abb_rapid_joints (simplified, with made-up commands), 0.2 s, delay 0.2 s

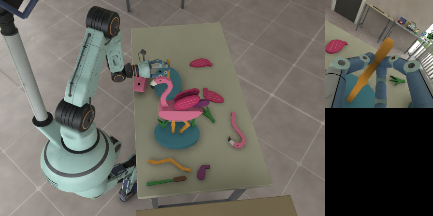R joints -17 35 134 -124 89 -92, 477 -53 189, 78 -63 -5, -63 -78 -1, 7, tips 0 -16 146, 5 8 144, -5 8 143. Torso joints 187. Base. Camera -233 -626 1201, 41 36 -84, 64 -77 -1
MoveAbsJ [-17.3,35.4,133.6,-124.0,89.4,-92.0], v10, fine, tool0;
g_MoveTo 7.0;
Set_thumb [0.0,-15.8,146.4];
Set_index [5.3,7.9,143.8];
Set_middle [-4.7,8.0,143.1];
Set_torso [186.6];
Set_base [0.0,0.0,0.0];

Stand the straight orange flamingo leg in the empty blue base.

MoveAbsJ [-17.2,37.3,133.1,-124.1,89.8,-91.1], v40, fine, tool0;
g_MoveTo 28.4;
Set_thumb [0.0,15.0,126.3];
Set_index [-22.5,-12.9,116.4];
Set_middle [21.3,-12.3,116.9];
